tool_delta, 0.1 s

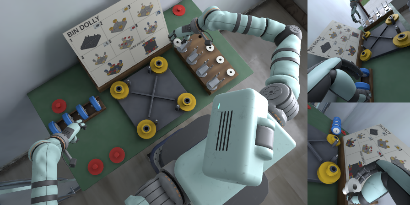R 109 935 539, -15 99 0, -99 -15 4, 29, tips 13 16 105, 20 58 105, 5 58 105. L -283 899 122, 1 100 1, -35 1 -94, 36, tips 13 -15 104, 20 -64 105, 6 -63 105. Base. Camera 1089, 0 96 26, 100 0 0

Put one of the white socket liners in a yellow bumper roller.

R527530530495499508485t502524494i499487497m500489496 L499504500500500500501t500500500i500500500m500500500 B500500500
